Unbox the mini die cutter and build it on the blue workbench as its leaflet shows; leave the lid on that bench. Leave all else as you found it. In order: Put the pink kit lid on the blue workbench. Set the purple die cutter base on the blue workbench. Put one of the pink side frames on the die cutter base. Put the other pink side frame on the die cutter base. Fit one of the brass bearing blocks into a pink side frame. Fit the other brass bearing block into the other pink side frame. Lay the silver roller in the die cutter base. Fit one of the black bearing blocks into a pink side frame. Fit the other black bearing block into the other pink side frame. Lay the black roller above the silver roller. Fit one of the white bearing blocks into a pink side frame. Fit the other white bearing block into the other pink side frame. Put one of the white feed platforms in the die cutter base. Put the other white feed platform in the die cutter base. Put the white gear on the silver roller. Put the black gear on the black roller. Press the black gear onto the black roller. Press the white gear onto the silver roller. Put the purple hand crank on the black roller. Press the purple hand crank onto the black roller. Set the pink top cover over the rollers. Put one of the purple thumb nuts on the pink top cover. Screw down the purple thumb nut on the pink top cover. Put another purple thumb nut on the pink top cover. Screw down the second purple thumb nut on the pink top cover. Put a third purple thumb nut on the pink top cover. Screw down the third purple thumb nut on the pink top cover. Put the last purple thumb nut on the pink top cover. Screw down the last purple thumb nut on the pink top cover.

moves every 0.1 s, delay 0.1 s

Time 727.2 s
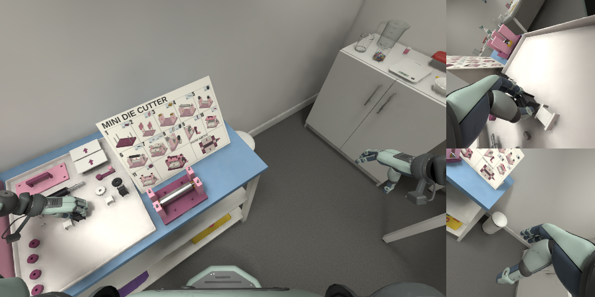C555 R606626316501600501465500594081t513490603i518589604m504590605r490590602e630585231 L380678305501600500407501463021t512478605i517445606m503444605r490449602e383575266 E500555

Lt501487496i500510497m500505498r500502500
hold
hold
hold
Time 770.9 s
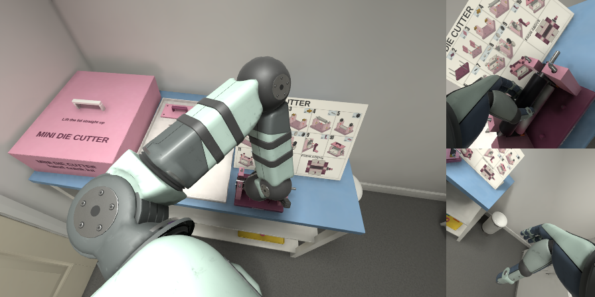C555 R635626222501600500540500592081t513490603i518589604m504590605r490590602e593585144 L538666325503600499467500405022t513480604i518444605m503446605r490448602e520556322 E543555

L499500500t499492499i500504499m500501500r500502499
Lt500501500i501500500m501500500r500501500
Li500499500m500499500r500499500
Li500499500
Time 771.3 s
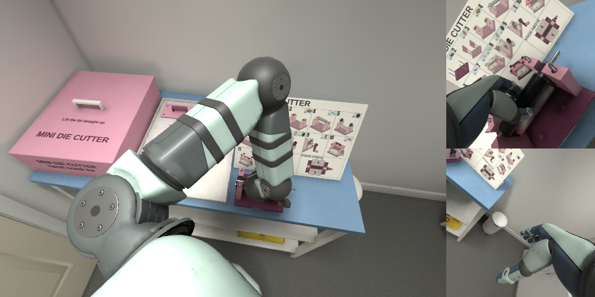C555 R635626222501600500540500592081t513490603i518589604m504590605r490590602e593585144 L538666325503600499467500405025t513481604i518443606m503445606r490447602e520557322 E543555

Lt500501500i500499500m500499500r500498500
Li500498500m500498500r500498500
Lt500503500i500496500m500496500r500497500
Li500497500
L498500500t500501500m500496500r500496500
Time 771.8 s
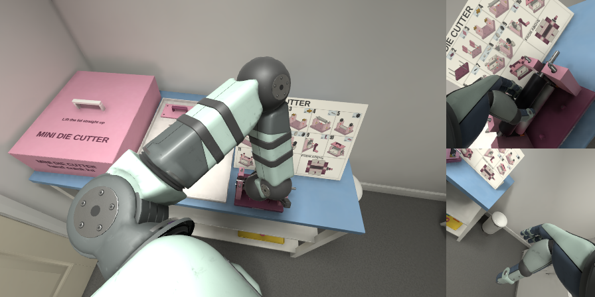C555 R635626222501600500540500592081t513490603i518589604m504590605r490590602e593585144 L538666325503600499467500405031t513483604i518439606m503442606r490444602e520556322 E543555

Lt500499500r500495500
L498495499
L498486499
L499478500
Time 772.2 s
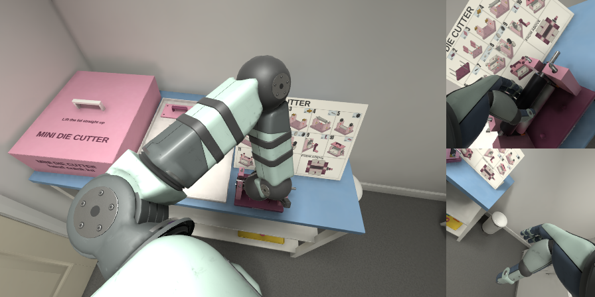C555 R635626222501600500540500592081t513490603i518589604m504590605r490590602e593585144 L538663325503600499467500405031t513483604i518439606m503439606r490439602e519554322 E543555

L499472500
L498473500
L498478499
L499487500
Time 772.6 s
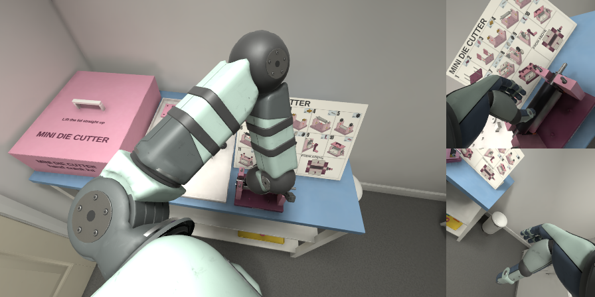C555 R635626222501600500540500592081t513490603i518589604m504590605r490590602e594585144 L538653325503600499467500406031t513483604i518439606m503439606r490439602e516544321 E543555

L499495500
hold
hold
hold
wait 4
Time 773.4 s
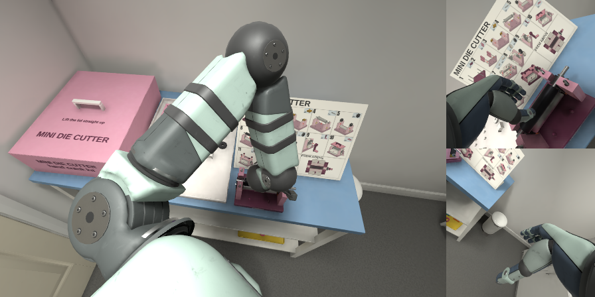C555 R635626222501600500540500592081t513490603i518589604m504590605r490590602e594585144 L538652325503600499467500406031t513483604i518439606m503439606r490439602e515543321 E543555

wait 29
L490498505500504500500m500499500r500499500
L480497510500509500500
L469496516500513500500
L462496519499516500500
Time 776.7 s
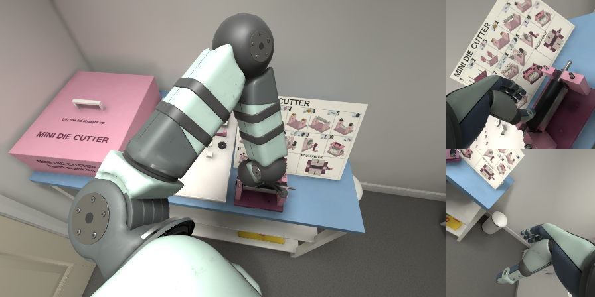C555 R635626222501600500540500592081t513490603i518589604m504590605r490590602e593585145 L531650329502600499456500410032t513483604i518439606m503438606r489438602e504541329 E543555

L462495518499517500500e420490531
L465495517500516500500e421490518
L467494516500516501500e423494508
L467495516500517501500e427497500
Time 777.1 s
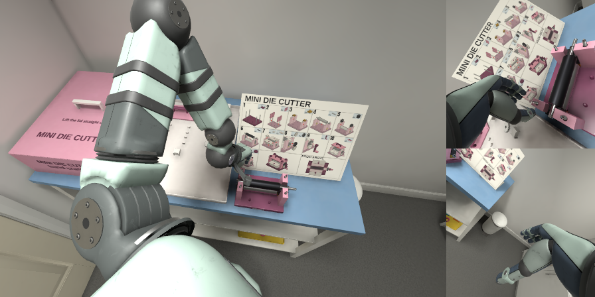C556 R636626222501600500540500592081t513490603i518589604m504590605r490590602e594585144 L516649337501600498437499422032t513483604i518439606m503438606r489438602e471538337 E544555

L466494517500518500500e430499493
L463495520500519499500e435502487
L461497520500519499500e447501484
L459500521501519500500e470497486
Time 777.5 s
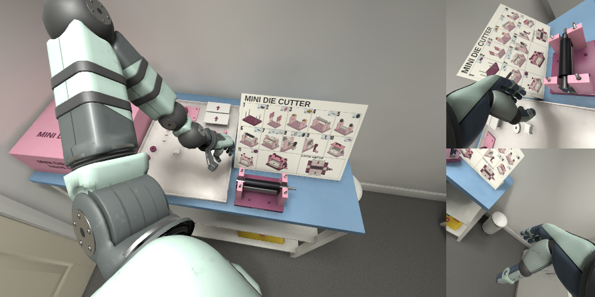C555 R636626222501600500540500592081t513490603i518589604m504590605r490590602e594585144 L501647346502600498419500441032t513483604i518439606m503438606r489438602e443538332 E543555

L459502521501519501500e493492492
L460507521501519501500e507497501
L460512521500519501500
L459519520500519501500
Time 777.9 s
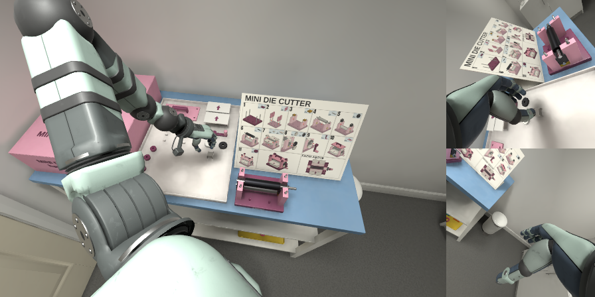C555 R636626222501600500540500592081t513490603i518589604m504590605r490590602e594585144 L484649355501600498406500466032t513483604i518439606m503438606r489438602e441537332 E543555

L459523520500519500500
L459525520500519500500
L461524521501519500500
L462523520501518500500
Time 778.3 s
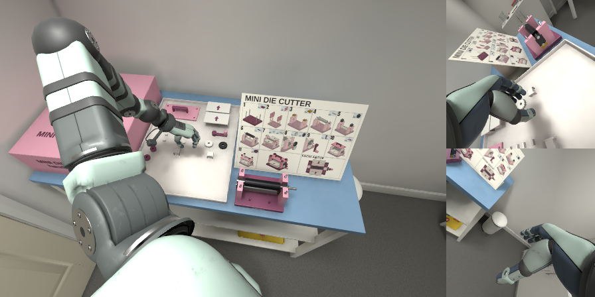C555 R636626222501600500540500592081t513490603i518589604m504590605r490590602e594585144 L467660365500600499400500495032t513483604i518439606m503438606r489438602e437551335 E544555

L466521518500516500500
L473516514500512501500
L481510509501508501500
L491504504501504500500
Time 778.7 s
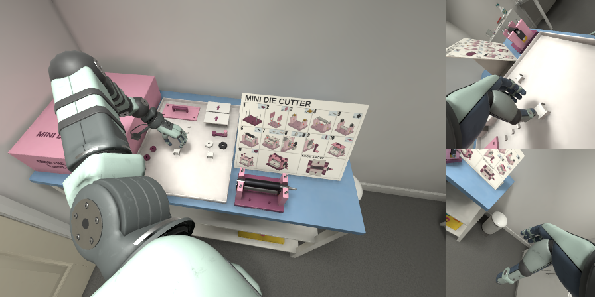C556 R636626222501600500540500592081t513490603i518589604m504590605r490590602e594585144 L455667371500600499401500513032t513483604i518439606m503438606r489438602e433564336 E543555

hold
L500499500500500500500
hold
L500499499
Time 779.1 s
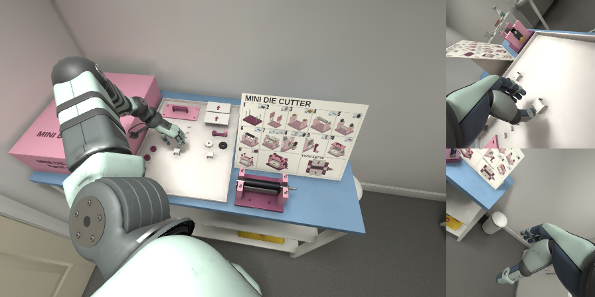C555 R636626222501600500540500592081t513490603i518589604m504590605r490590602e594585144 L454668371500600499401500514032t513483604i518439606m503438606r489438602e432565336 E543555

hold
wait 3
L501499499
hold
hold
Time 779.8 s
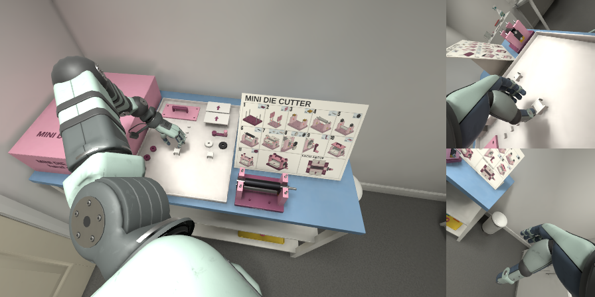C555 R636626222501600500540500592081t513490603i518589604m504590605r490590602e594585144 L455667371500600499401500514032t513483604i518439606m503438606r489438602e432564336 E543555

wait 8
L501509499
L501518499501500500500
L500521499
L500519499
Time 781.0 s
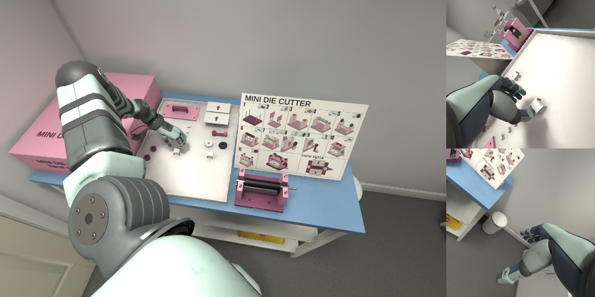C555 R636626222501600500540500592081t513490603i518589604m504590605r490590602e594585144 L455673371500600500401500514032t513483604i518439606m503438606r489438602e432570336 E543555

L500517498500500499500
L500515498
L499509499
hold
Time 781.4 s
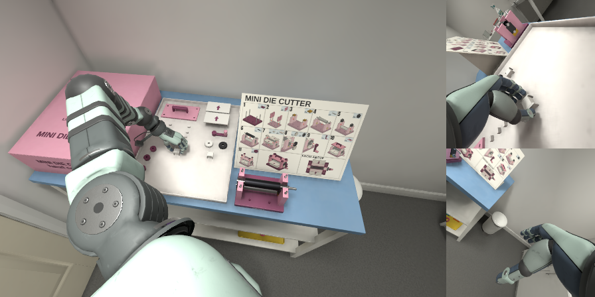C556 R636626222501600500540500592081t513490603i518589604m504590605r490590602e594585144 L455680371501600500401501514032t513483604i518439606m503438606r489438602e432576336 E543555

hold
Lt500498500i500504500m500503500r500502500
Lt500495500i500506500m500506500r500505500
Lr500505500
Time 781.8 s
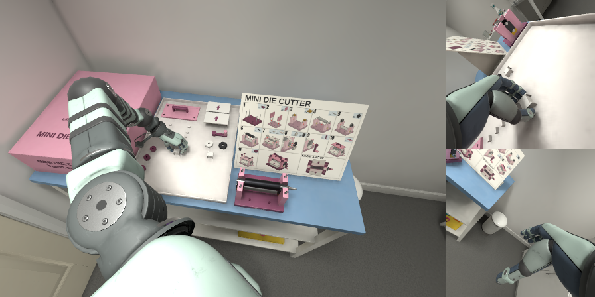C555 R636626222501600500540500592081t513490603i518589604m504590605r490590602e594585144 L455680371501600500401501514027t513481604i518442606m503441606r490440602e432577336 E543555

Lt500496500m500504499r500505500
Lt500497499i500504499m500501499r500506500
Lt500492498i500506498m500502499r500507500
Lt501488497i499508498m500503499r500505500
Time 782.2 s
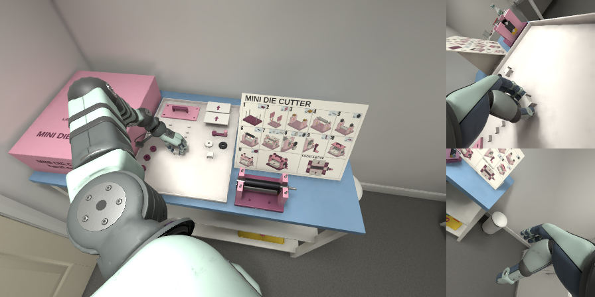C555 R636626222501600500540500592081t513490603i518589604m504590605r490590602e594585144 L455680371501600500401501514022t513479604i518445606m503444605r489447602e432576336 E543555

Lt501488497
Lt501488497i499508498m500504499r500502500
Lt501488497i500509498
hold
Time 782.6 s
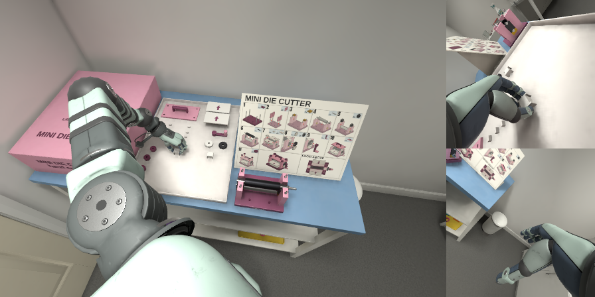C555 R636626222501600500540500592081t513490603i518589604m504590605r490590602e594585144 L455680371501600500401501514021t513478604i517445606m503444605r489450602e432576336 E543555

hold
hold
hold
L500488499
L502478498
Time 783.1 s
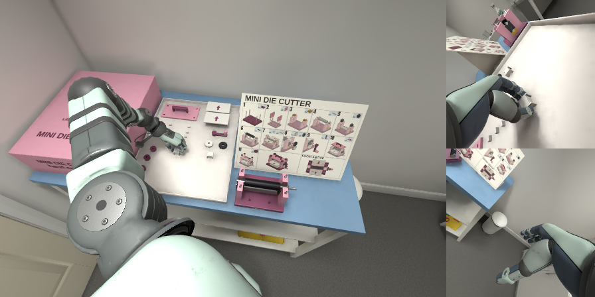C556 R636626222501600500540500592081t513490603i518589604m504590605r490590602e594585144 L455680371501600500401501514021t513478604i518445606m503444605r490451602e432575336 E543555

L512476492501500500500
L522478483502500500500e507467502
L533479476502500500500e511465502
L539481472502500500500
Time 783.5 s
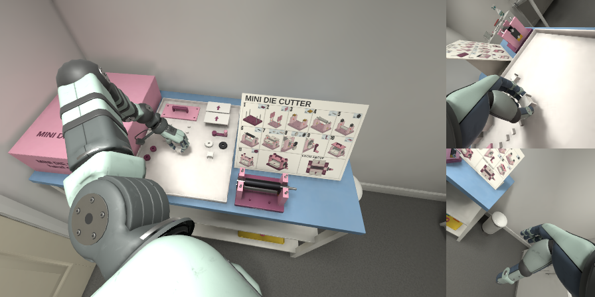C556 R636626222501600500540500592081t513490603i518589604m504590605r490590602e594585144 L462670367501600502401501514021t513478604i518445606m503444605r490451602e435561337 E543555

L542482470503500500500
L543482469503500499500t501489497
L543482469502501499500
L543482469502501500500e517479499
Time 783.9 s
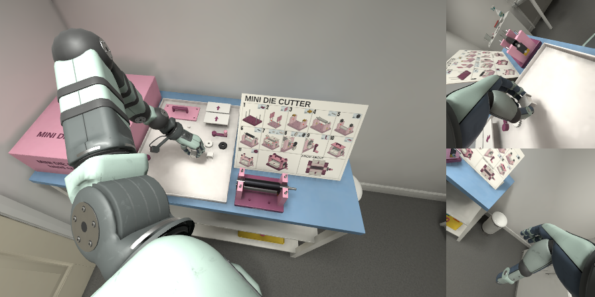C555 R636626222501600500540500592081t513490603i518589604m504590605r490590602e594585144 L481663354501600506401500515021t513478604i518445606m503444605r490451602e443549338 E543555

L544482469503500499500
L543482469503500499500
L543482470502501499500
L543482470502501499500
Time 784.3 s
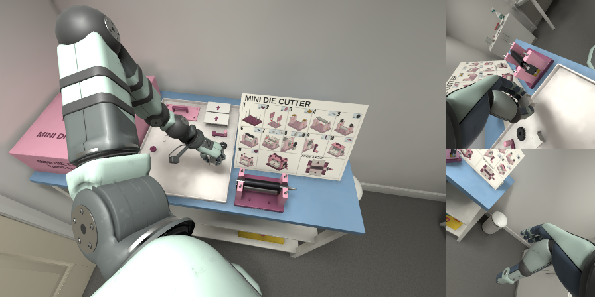C555 R636626222501600500540500592081t513490603i518589604m504590605r490590602e594585144 L500655341502600510401500515021t513478604i518445606m503444605r490451602e451542337 E543555

L542483470503500500500
L539485473503500500500
L527496481
L514507489
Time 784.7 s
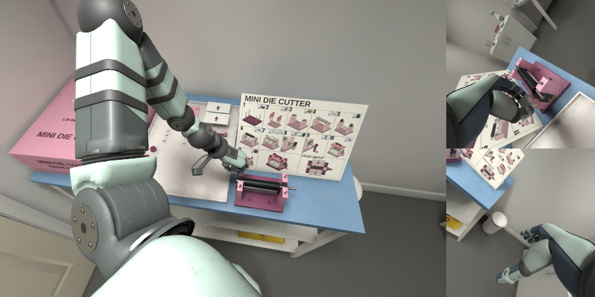C555 R636626222501600500540500592081t513490603i518589604m504590605r490590602e594585144 L517649329502599514401500516021t513478604i518445606m503444605r490451602e463538337 E544555

L504508496
hold
hold
hold
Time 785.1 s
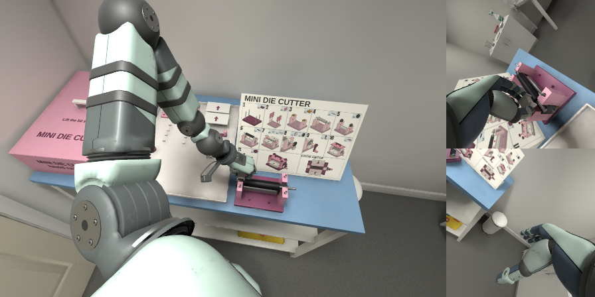C556 R636626222501600500540500592081t513490603i518589604m504590605r490590602e594585144 L519651327502599513401500516021t513478604i518445606m503444605r490451602e465540338 E543555

hold
hold
hold
L498500501
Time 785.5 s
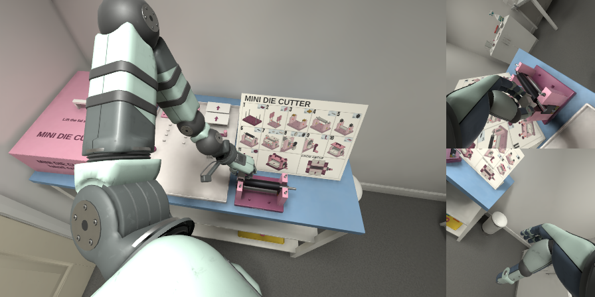C555 R636626222501600500540500592081t513490603i518589604m504590605r490590602e594585144 L519651328502599513401500516021t513478604i518445606m503444605r490451602e465540339 E543555

hold
hold
hold
hold
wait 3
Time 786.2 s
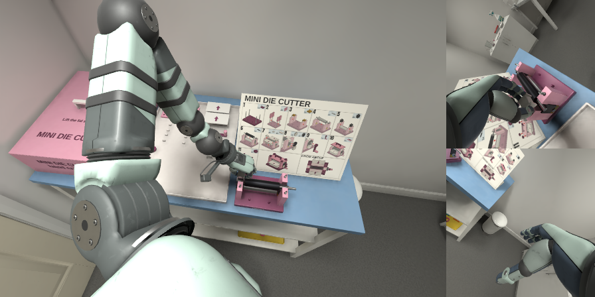C555 R636626222501600500540500592081t513490603i518589604m504590605r490590602e594585144 L519651328502599513401500516021t513478604i518445606m503444605r490451602e465540339 E543555

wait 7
L499502499
L499504499
L499505500499499499500
L499504500
L499505500499499499500
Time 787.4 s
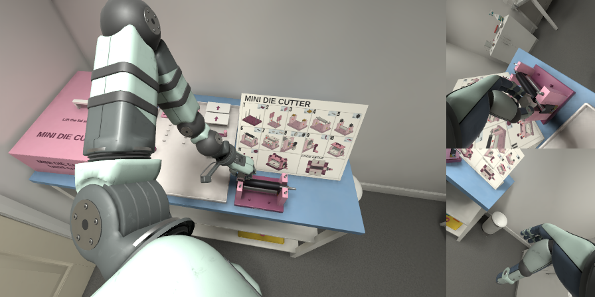C555 R636626222501600500540500592081t513490603i518589604m504590605r490590602e594585144 L519653328502599513401500515021t513478604i518445606m503444605r490451602e465542340 E543555

L499505500499499499500
L499505499499499499500
L499505499
L499504499
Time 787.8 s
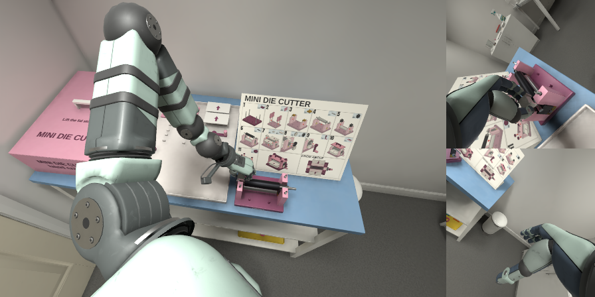C555 R636626222501600500540500592081t513490603i518589604m504590605r490590602e594585144 L519655328503599511401502514021t513478604i518445606m503444605r490451602e465545341 E543555

L498503498
L498502498497499500500
L499502500495499500500t502488497i499509497m500503500
L499503501493500501500
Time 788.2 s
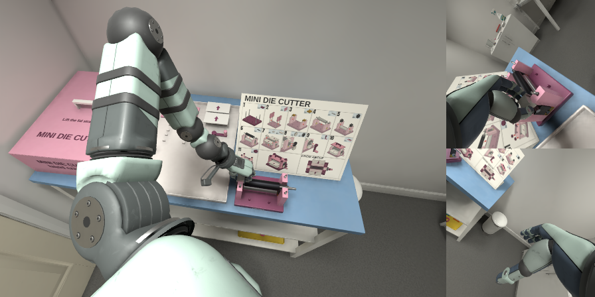C555 R636626222501600500540500592081t513490603i518589604m504590605r490590602e594585144 L519656327503600509401502513021t512478604i518445606m503444605r490451602e465546341 E543555

L499504502491501501500
L499503502493500501500
L499503501496500501500t503490498i500508498m501502499
L499504500
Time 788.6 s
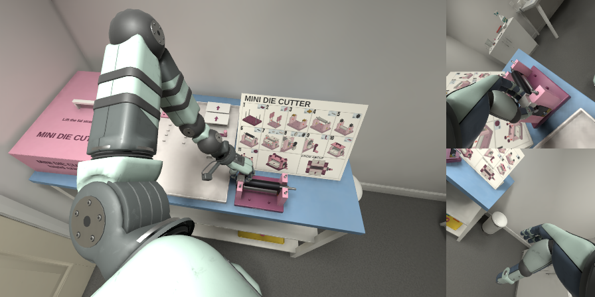C556 R636626222501600500540500592081t513490603i518589604m504590605r490590602e594585144 L519658328502600498401502513021t513478604i517445606m503444606r490451602e466547341 E543555

L499505500t502491498i500507498
L498499500r500498501
hold
Lt501491498r500499500
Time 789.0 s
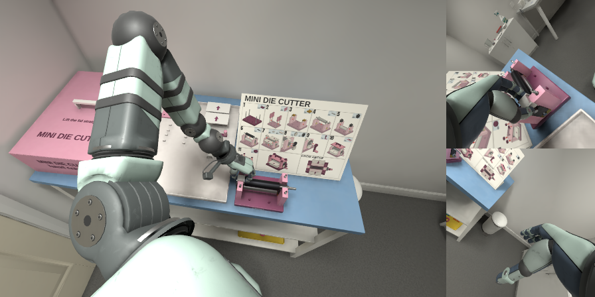C555 R636626222501600500540500592081t513490603i518589604m504590605r490590602e594585144 L519658328502600498401502513021t513479604i518445605m504444606r490451602e466547342 E543555

L499500499
hold
hold
hold
